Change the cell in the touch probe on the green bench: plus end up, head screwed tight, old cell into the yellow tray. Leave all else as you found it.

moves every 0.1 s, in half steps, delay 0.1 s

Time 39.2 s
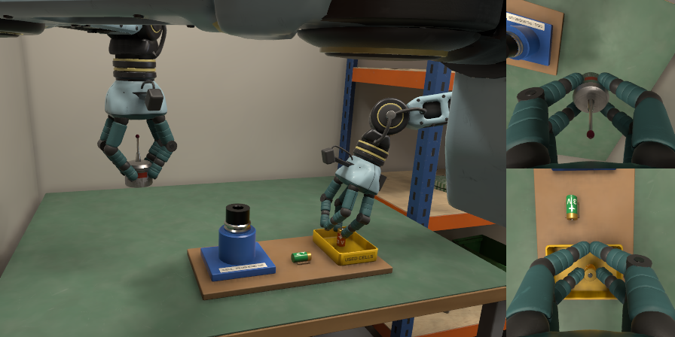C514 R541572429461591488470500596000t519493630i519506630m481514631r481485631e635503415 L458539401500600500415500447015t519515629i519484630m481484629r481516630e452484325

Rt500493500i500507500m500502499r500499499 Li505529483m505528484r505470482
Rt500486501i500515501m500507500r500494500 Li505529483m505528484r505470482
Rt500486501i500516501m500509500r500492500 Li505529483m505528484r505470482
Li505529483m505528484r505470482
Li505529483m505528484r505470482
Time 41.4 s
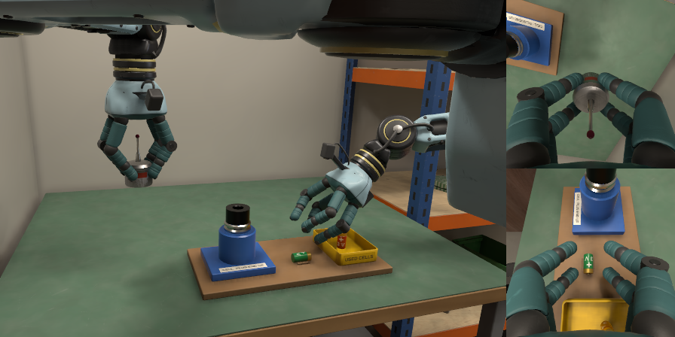C514 R527569418430568478470500595030t519477631i519523631m481523631r481477631e637512412 L458539401500600500415500447015t519515629i519484630m481484629r481516630e452484325

R495522492 Li505529483m505528484r505470482
Li505529483m505528484r505470482
R502504497499500502500 Li505529483m505528484r505470482
Li505529483m505528484r505470482
Li505529483m505528484r505470482
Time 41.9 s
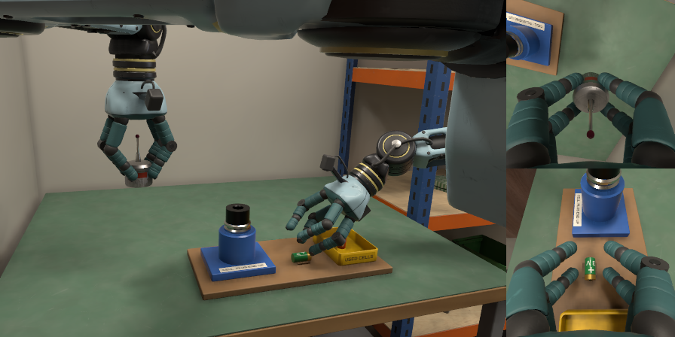C514 R525572417427565478470500595030t519477631i519523631m481523631r481477631e637516410 L458539401500600500415500447015t519515629i519484630m481484629r481516630e452484325

Li505529483m506528484r505470482
Rt500501500i500499500m500498500r500501500 Li505529483m506528484r505470482
R501500498t500503499i500495499m500495499r500504499 Li506529483m506528484r505470482
R501502498t500506498i500490497m500490497r500509497 Li506529483m506528484r505470482
R503506499t500501500i500499500m500500499r500501500 Li506529483m506528484r505470482
R503510499t500498501i500503501m500502501 Li506529483m506528484r505470482
R503512499t500497501i500505501 Li506529483m506528484r506470482
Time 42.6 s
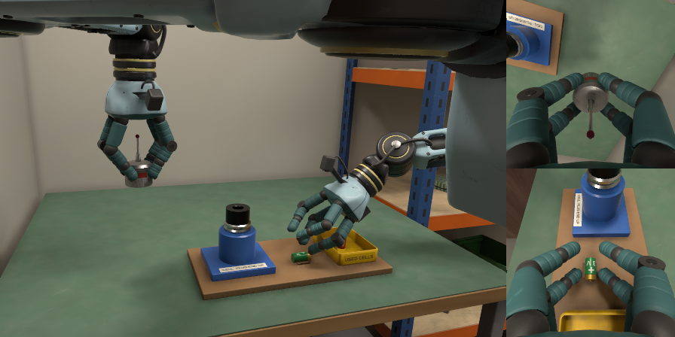C514 R525573417427564477470500595019t519481630i519517630m481517630r481482630e637517410 L458539401500600500415500447015t519515629i519484630m481484629r481516630e452484325

R501514498 Li506529483m506528484r506470482
R501514498m500501500 Li506529483m506528484r506470482
R501514498 Li506529483m506528484r506470482
R502514497 Li506529483m506528484r506470482
R501514498 Li506529483m506528484r506470482
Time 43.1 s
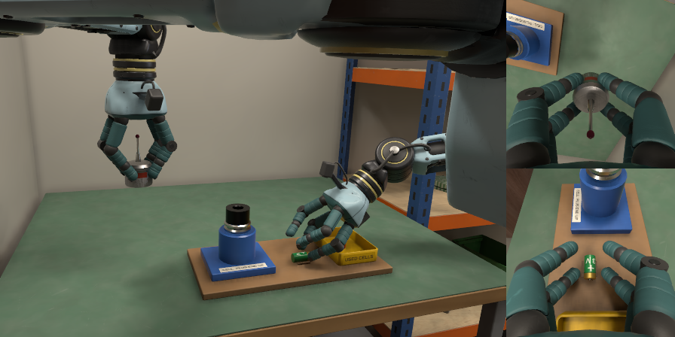C514 R525576417427564477470500595027t519478631i519522631m481521631r481479631e636518409 L458539401500600500415500447015t519515629i519484630m481484629r481516630e452484325

R503514499 Li506529483m506528484r506470482
R503510499 Li506529483m506528484r506470482
R503506499 Li506529483m506528484r506470482
R501498498 Li506529483m506528484r506470482
Li506529483m506528484r506470482
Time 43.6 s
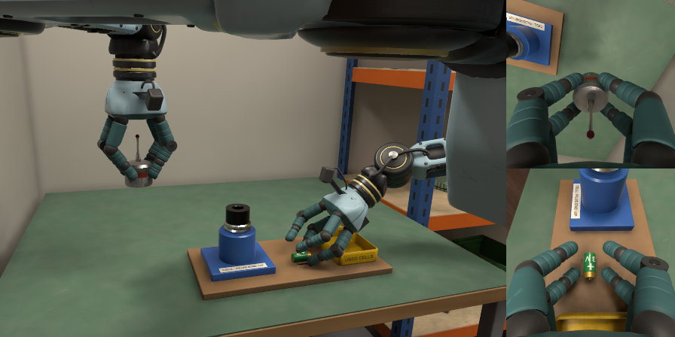C514 R525578417427564477470500595027t519478631i519522631m481521631r481479631e636519408 L458539401500600500415500447015t519515629i519484630m481484629r481516630e452483325

Li506529483m506528484r506470482
Li506529483m506528484r506470482
Li506529483m506528484r506470482
Rm500501500 Li506529483m506528484r506470482
R504498498t500504500i500495500m500496500r500504500 Li506529483m506528484r506470482
Li506529483m506528484r506470482
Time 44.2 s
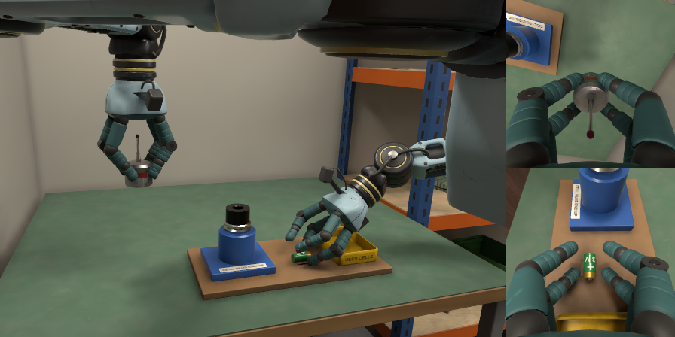C514 R525578417427565477470500595027t519478631i519522631m481521631r481479631e635519409 L458539401500600500415500447015t519515629i519484630m481484629r481516630e452484325

Rt500504500m500495500r500505500 Li506529483m506528484r506470482
Rt500504500i500495500m500495500r500505500 Li506529483m506528484r506470482
Rt500504500i500495500m500495500r500504500 Li506529483m506528484r506470482
R501498498t500504500m500495500r500505500 Li506529483m506528484r506470482
Rt500504500i500495500m500495500r500501500 Li506529483m506528484r506470482
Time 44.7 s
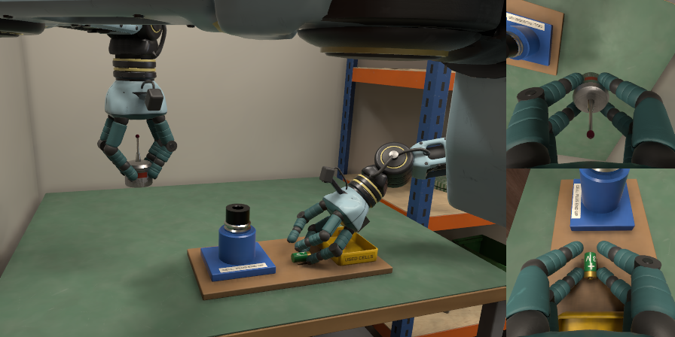C514 R525578417427564477470500595013t519485631i519514631m481515631r481484631e636519408 L458539401500600500415500447015t519515629i519484630m481484629r481516630e452484325

Rt500504500i500495500m500501500r500500499 Li506529483m506528484r506470482
Rt500504500i500495500r500500499 Li506529483m506528484r506470482
Rt500504500i500495500 Li506529483m506528484r506470482
Rt500504500i500495500 Li506529483m506528484r506470482
Rt500504500i500496500r500500501 Li506529483m506528484r506470482
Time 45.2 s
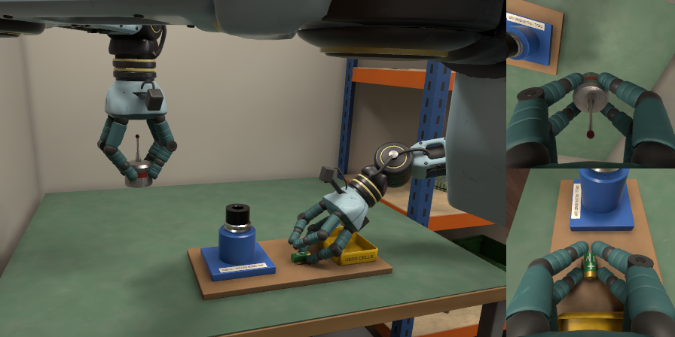C514 R525578417427565477470500595000t519491631i519508631m481515631r481483631e636519409 L458539401500600500415500447015t519515629i519484630m481484629r481516630e452484325

Ri500499500m500499500r500501500 Li506529483m506528484r506470482
Rt500503498i500495497m500493498r500506498 Li506529483m506528484r506470482
Rt500503498i500494497 Li506529483m506528484r506470482
Rr500506498 Li506529483m507528484r506470482
Rt500503499i500495498 Li506529483m507528484r506470482
Li507529483m507528484r506470482
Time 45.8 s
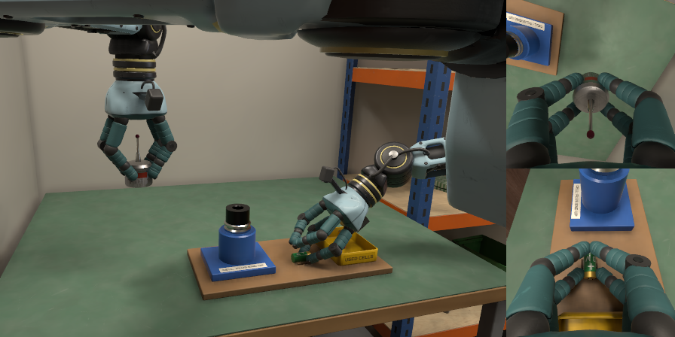C514 R525578417427564477470500595000t519493631i519506631m481514631r481484631e636519409 L458539401500600500415500447015t519515629i519484630m481484629r481516630e452484325

Li507529483m507528484r506470482
Li507529483m507528484r506470482
Li507529483m507528484r506470482
Rt500502499 Li507529483m507528484r506470482
Li507529483m507528484r506470482
Li507529483m507528484r506470482
R501492498i500496498 Li507529483m507528484r507470482
R501482498 Li507529483m507528484r507470482
R503466499497502501500 Li507529483m507528484r507470482
R503450499492508497500 Li507529483m507528484r507470482
R502432501476520492500 Li507529483m507528484r507470482
R501422503462534486500 Li507529483m507528484r507470482
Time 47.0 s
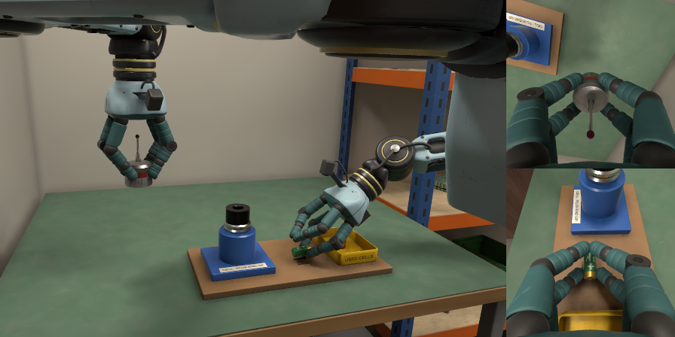C514 R525574417427564477471501596000t519493631i519506631m481514631r481484631e637517409 L458539401500600500415500447015t519515629i519484630m481484629r481516630e452484325

R500414507441552477500 Li507529483m507528484r507470482
R499412509426568471500t500502499 Li507529483m507528484r507470481
R501414510417578467500 Li507529483m507528484r507470481
R501418510412584464500 Li507529483m507528484r507470482
R497428508409588465500 Li507529483m507528484r507470482
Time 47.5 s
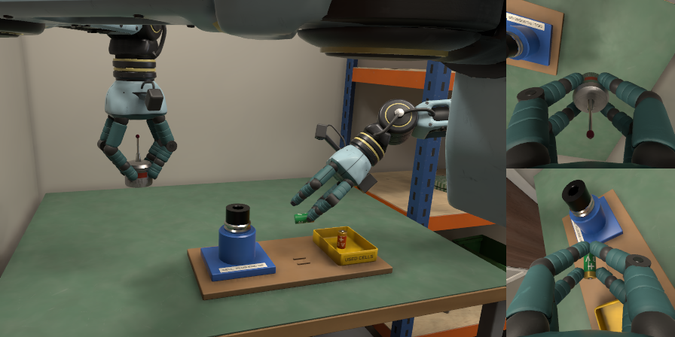C514 R525558419429567478508540591000t519493630i519506630m481514631r481485631e638509413 L458539401500600500415500447015t519515629i519484630m481484629r481516629e452484325

R490440505409590465500 Li507529483m507528484r507470482
R477460500410592463500e466464517 Li507529483m507528484r507470482
R463478496412592464500e453470515 Li507529483m507528484r507470482
R453492492412592464500t500502499 Li507529483m507528484r507470482
R446500488413594465500 Li507529483m507528484r507470482
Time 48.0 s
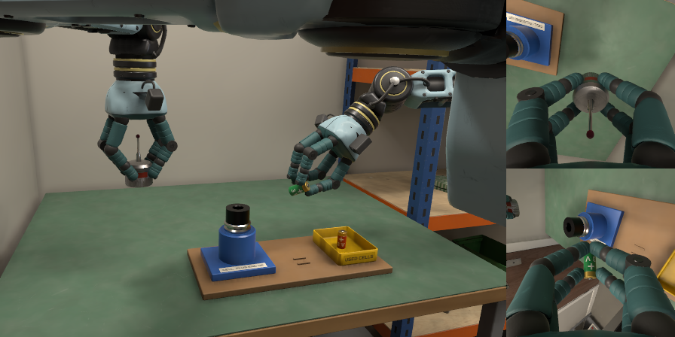C514 R522547420432570478563571531000t519493630i519506630m481514631r481485631e634501416 L458539401500600500415500447015t519515629i519484630m481484629r481516629e452483325

R445504487414596463500 Li507529483m507528484r507470482
R444504484416596464500 Li507529483m507528484r507470482
R443502481416598464500 Li507529483m507528484r507470482
R443504479418596465500 Li507529483m507528484r507470482
R445506478426590468500 Li507529483m507528484r507470482
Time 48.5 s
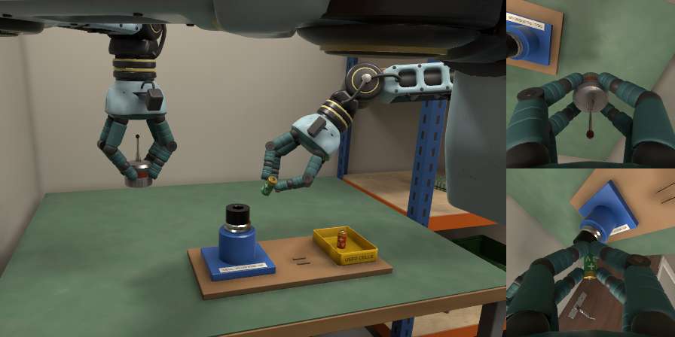C514 R511548418436573478571547447000t519493630i519506630m481514631r481485631e622498418 L458539401500600500415500447015t519515629i519484630m481484629r481516629e452483325

R452510479435580472500i500497498 Li507529483m507528484r507470482
R464510482452562479500 Li507529483m507528484r507470482
R477506488466544486500 Li507529483m507528484r507470482
R488504493481526493500i500497499 Li507529483m507528484r507470482
R496500495490512496500 Li507529483m507528484r507470482
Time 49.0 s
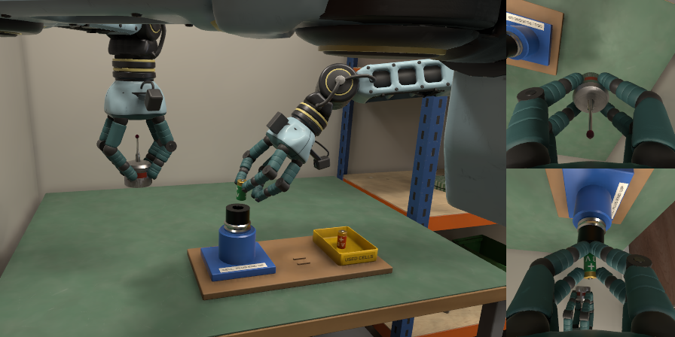C514 R501550415438576479537505407000t519493630i519506630m481514631r481485631e611497417 L458539401500600500415500447015t519515629i519484630m481484629r481516629e452483325

Li507529483m507528484r507470482
Li507529483m507528484r507470482
Li507529483m507528484r507470482
Li507529483m507528484r507470482
Li507529483m507528484r507470482
Li507529483m507528484r507470482
Li507529483m507528484r507470482
R506500499 Li507529483m507528484r507470482
Ri500496499 Li507529483m507528484r507470482
Li507529483m507528484r507470482
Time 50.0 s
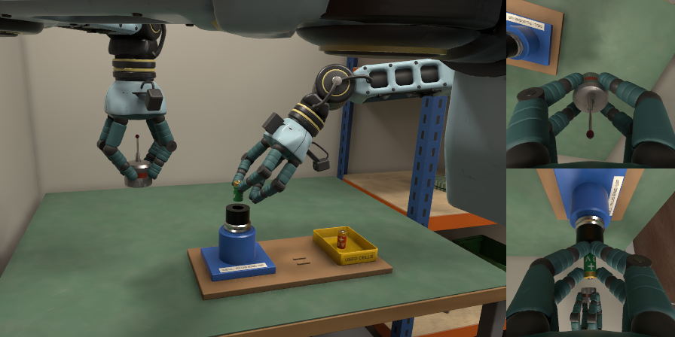C514 R501550414438576479533500405000t519493630i519506630m481514631r481485631e610497417 L458539401500600500415500447015t519515629i519484630m481484629r481516629e452483324

Li507529483m507528484r507470482
Ri500496498 Li507529483m507528484r507470482
Li507529483m507528484r507470482
Li507529483m507528484r507470482
Li507529483m507528484r507470482
R501502498 Li507529483m507528484r507470482
R501506498 Li507529483m507528484r507470482
R501510498 Li507529483m507528484r507470482
R503512499 Li507529483m507528484r507470482
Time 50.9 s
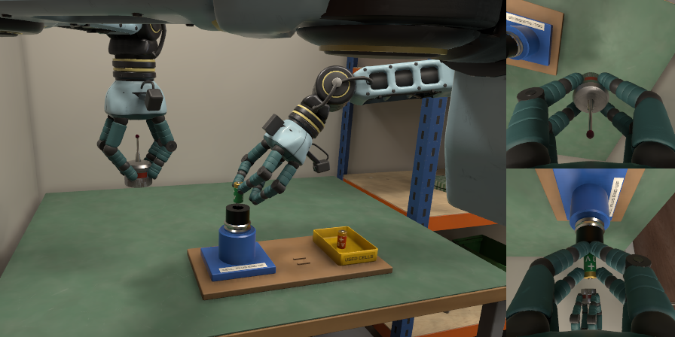C514 R501551414438576479533500405000t519493630i519506630m481514631r481485631e610497417 L458539401500600500415500447015t519515629i519484630m481484629r481516629e452483324

R503514499t500501499 Li507529483m507528484r507470482
R504514498 Li507529483m507528484r507470482
R504514498i500497499 Li507529483m507528484r507470482
R504512498 Li507529483m507528484r507470482
R503512499t500502500 Li507529483m507528484r507470482
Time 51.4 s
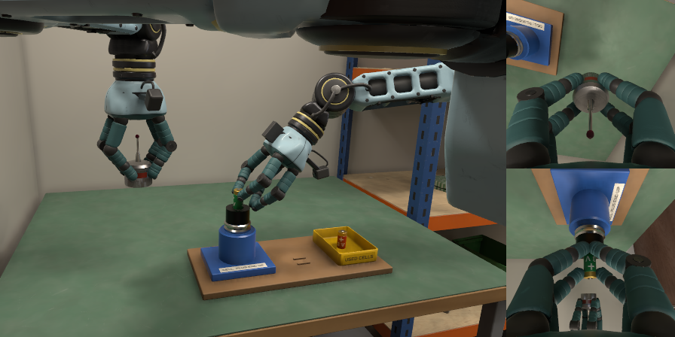C514 R501554414438576479533500405000t519492630i519505630m481514631r481485631e610498416 L458539401500600500415500447015t519515629i519484630m481484629r481516629e452483324

R503514499 Li507529483m507528484r507470482
R503514499 Li507529483m507528484r507470482
R504514498 Li507529483m507528484r507470482
R504512498 Li507529483m507528484r507470482
R504508498 Li507529483m507528484r507470482
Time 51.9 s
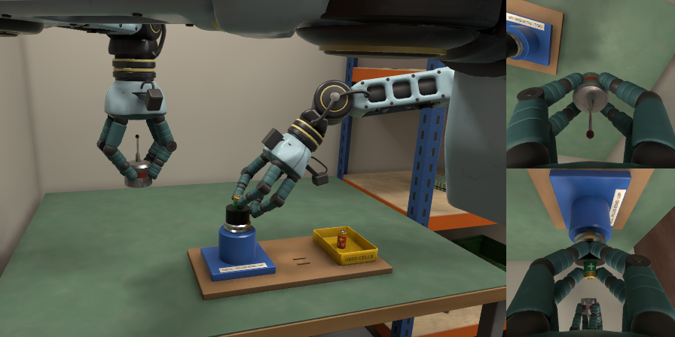C514 R501557414438576479533500405000t519492631i519506631m481514631r481485631e609500416 L458539401500600500415500447015t519515629i519484630m481484629r481516629e452483324

Rt500502499 Li507529483m507528484r507470482
Li507529483m507528484r507470482
R503498499 Li507529483m507528484r507470482
Li507529483m507528484r507470482
Li507530483m507528484r507470482
Li507530483m507528484r507470482
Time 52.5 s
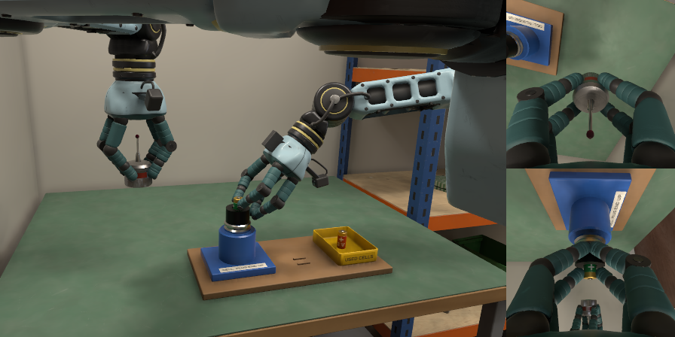C514 R501558414438576479533500405000t519492630i519506631m481514631r481485631e609500416 L458539401500600500415500447015t519515629i519484630m481484629r481516629e452483325

Li507529483m507528484r507470482
Ri500496498 Li507529483m507528484r507470482
Rt500501500i500498499m500496499r500504499 Li507529483m507528484r507470482
Rt500494500i500506500m500501499r500500499 Li507530483m507528484r507470482
Rt500487501i500515501m500507500r500495500 Li507530483m507528484r507470482
Rt500484500i500518500m500509500r500493500 Li507530483m507528484r507470482
Rt500489500i500514500m500508500r500493500 Li507529483m507528484r507470482
Rt500495500m500505500 Li507530483m507528484r507470482
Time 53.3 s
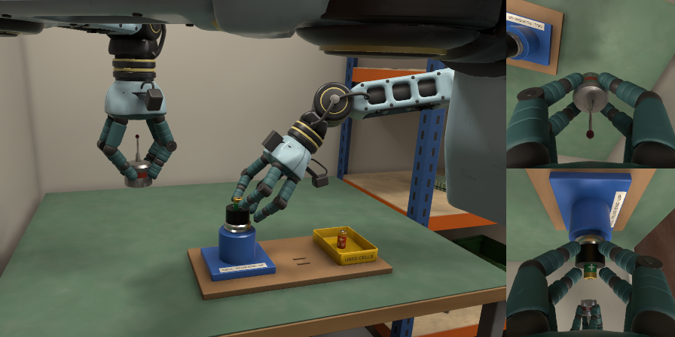C514 R501558414438576479533500405024t519479631i519519631m481520631r481480631e609500416 L458539401500600500415500447015t519515629i519484630m481484629r481516629e452483325

Ri500503500m500502500r500498500 Li507530483m507528484r507470482
Ri500500501 Li507530483m507528484r507470482
Ri500499500 Li507530483m507528484r507470482
Rt500501500 Li507530483m507528484r507470482
R504498498 Li507530483m507528484r507470482
R506496499 Li507530483m507528484r507470482
R515488502 L507498500i507530483m507528484r507470482
R534474507 L515498502i507530483m507528484r507470482
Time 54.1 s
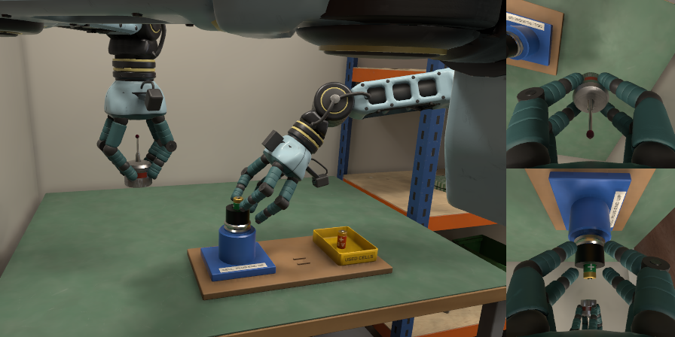C514 R501557414438576479533500405029t519477631i519523631m481523631r481477631e609500416 L458539401500600500415500447015t519515629i519484630m481484629r481516629e452483324

R556462512 L532500508i507530483m507528484r507470482
R578458515500500500500 L554502515500498500500i507530483m507528484r507470482
R595460517 L581504522i507530483m507528484r507470482
R609462518 L602506528i507530483m507528484r507470482
R613464519 L615508534500498500500i507530483m507528484r507470482
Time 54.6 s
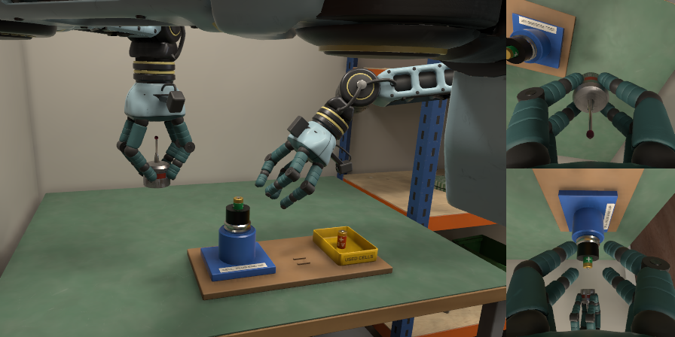C514 R513551417438576480532501405029t519477631i519523631m481523631r481477631e621497418 L466540404500600500416500446015t519515629i519484630m481484629r481516629e453484327

R610468517 L623510537500496500500i507530483m507528484r507470482
R593474513 L620514535i507530483m507528484r507470482
R570482508 L610520531501496498500i507530483m507528484r507470482
R546488505 L590524525i507530483m507528484r507470482
L565522517i507530483m507528484r507470482
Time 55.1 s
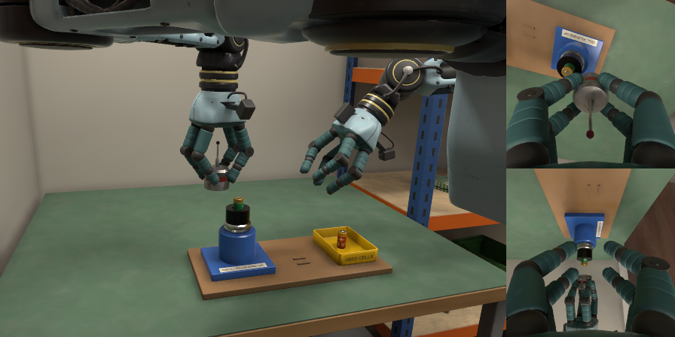C514 R532545420438576480532501405029t519477631i519523631m481523631r481477631e639494417 L489543411499600500417499444015t519515629i519484630m481484629r481516629e459485339

L541518509i507530483m507528484r507470482
R504498498 Li507530483m507528484r507470482
Li507530483m507528484r507470482
Li507530483m507528484r507470482
Li507530483m507528484r507470482
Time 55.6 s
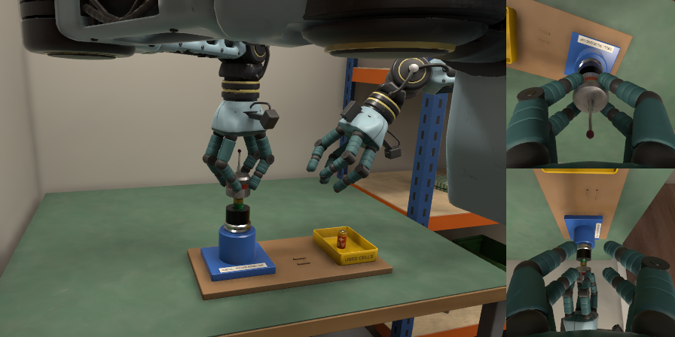C514 R534545421438576479532500405029t519477631i519523631m481523631r481477631e642494416 L496546413500600500417500444015t519515629i519484630m481484629r481516629e463487344

Li507530483m507528484r507470483
Li507530483m507528484r507470483
Li507530483m507528484r507470482
Li507530483m507528484r507470482
R499500497 L498498496i507530483m507528484r507470483
Li507530483m507528484r507470483
Li507530483m507528484r507470483
R499498497 Li507530483m507528484r507470482
Li507530483m507528484r507470483
Li507530483m507528484r507470483
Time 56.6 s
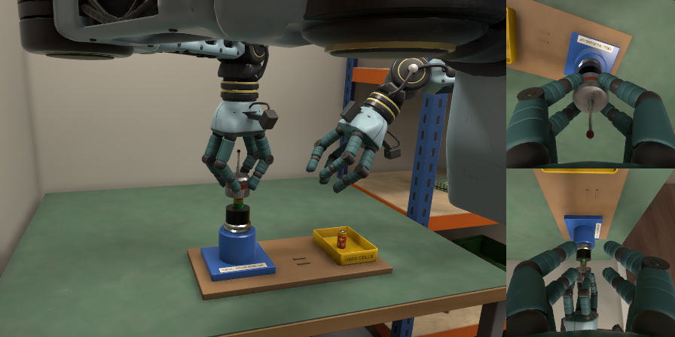C514 R533545420438576479532500405029t519477631i519523631m481523631r481477631e642494416 L495546413500600500417500444015t519515629i519484630m481484629r481516629e463487343

Li507530483m507528484r507470483
Li507530483m507528484r507470483
L501502498i507530483m507528484r507470483
L501504498i507530483m507528484r507470483
L501508498i507530483m508528484r507470483
L501510498i507530483m508528484r507470483
L501512498i507530483m508528484r507470483
L502514497i507530483m508528484r507470483
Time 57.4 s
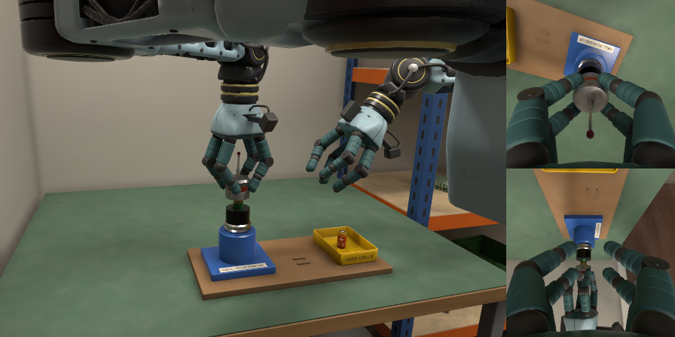C514 R533545420438576479532500405029t519477631i519523631m481523631r481477631e642494416 L495548413500600500417500444015t519515629i519484630m481484629r481516629e463488344

L500514496i507530483m508528484r507470483
L500514496i507530483m508528484r507470483
L499512497i507530483m508528484r507470483
L501512498i507530483m508528484r507470483
L501512498i507530483m508528484r507470483
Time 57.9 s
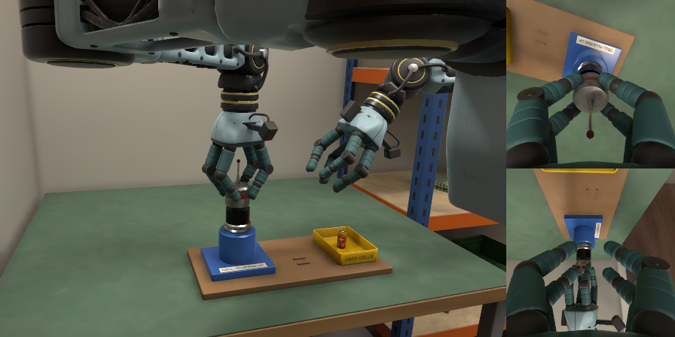C514 R533545420438576479532500405029t519477631i519523631m481523631r481477631e642494416 L495551413500600500417500444015t519515629i519484630m481484629r481516629e463489344

L499512497i508530483m508528484r507470483
L499498497i508530483m508528484r507470483
Li508530483m508528484r507470483
Li508530483m508528484r507470483
Li508530483m508528484r507470483
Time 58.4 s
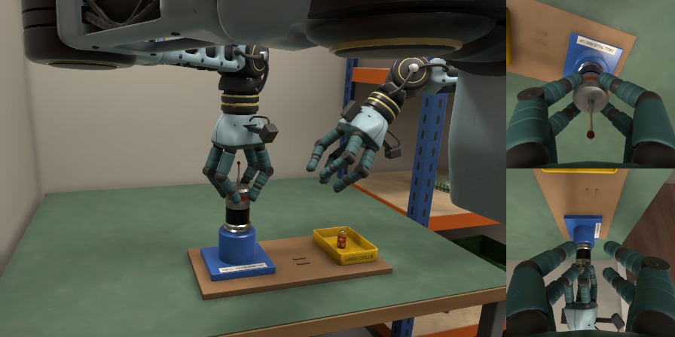C514 R534545420438576479532500405029t519477631i519523631m481523631r481477631e642494416 L496551413500600500417500444015t519515629i519484630m481484629r481516629e463489344

Li508530483m508528484r507470483
Li508530483m508528484r507470483
L499500497i508530483m508528484r507470483
L499502497i508530483m508528484r507470483
L499506497i508530483m508528484r507470483
L499510497i508530483m508528484r507470483
L498514499i508530483m508528484r507470483
L498498499i508530483m508528484r507470483
L499498497i508530483m508528484r507470483
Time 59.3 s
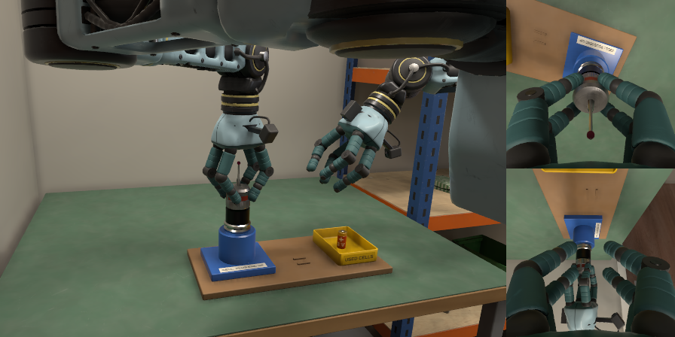C514 R534545420438576479532500405029t519477631i519523631m481523631r481477631e642494416 L496552413500600500417500444015t519515629i519484630m481484629r481516629e463489344

Li508530483m508528484r507470483
Li508530483m508528484r507470483
Li508530483m508528484r507470483
Li508530483m508528484r507470483
Li508530483m508528484r507470483
L499500497i508530483m508528484r508470483
L499502497i508530483m508528484r508470483
Li508530483m508528484r508470483
Li508530483m508528484r508470483
Li508530483m508528484r508470483
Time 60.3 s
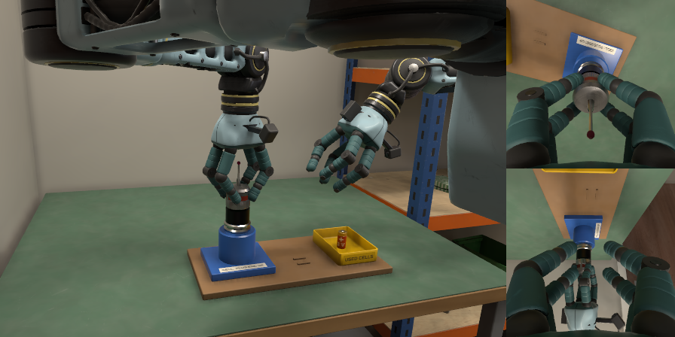C514 R534545420438576479532500405029t519477631i519523631m481523631r481477631e642494416 L496551413500600500417500444015t519515629i519484630m481484629r481516629e463489344

Li508530483m508528484r508470483
L499500497i508530483m508528484r508470483
L498500499i508530483m508528484r508470483
Li508530483m508528484r508470483
L499496497i508530483m508528484r508470483
L501496498i508530483m508528484r508470483
Li508530483m508528484r508470483
L502494497i508530483m508528484r508470483
Li508530483m508528484r508470483
L500498496i508530483m508528484r508470483
L500500496i508530483m508528484r508470483
